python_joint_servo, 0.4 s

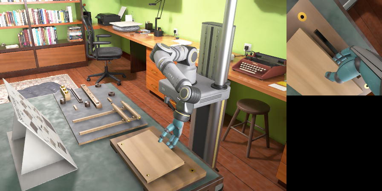R joints -16 74 67 76 -92 72 -88, 465 386 68, 87 1 -50, -50 0 -87, 31, tips 13 24 104, 17 69 105, 3 68 105. Torso joints 592. Base. Camera 900 1014 620, -44 -79 -42, -87 49 0
arm.servo_j([-0.272, 1.294, 1.176, 1.321, -1.613, 1.254, -1.543])
arm.gripper.move(0.031)
arm.move_thumb(0.013, 0.024, 0.104)
arm.move_index(0.017, 0.069, 0.105)
arm.move_middle(0.003, 0.068, 0.105)
torso.move(0.592)
base.move(0.000, 0.000, 0.000)

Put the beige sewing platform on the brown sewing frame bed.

arm.servo_j([-0.276, 1.345, 1.228, 1.203, -1.463, 1.307, -1.696])
arm.gripper.move(0.037)
arm.move_thumb(0.013, 0.020, 0.105)
arm.move_index(0.017, 0.067, 0.106)
arm.move_middle(0.003, 0.069, 0.106)
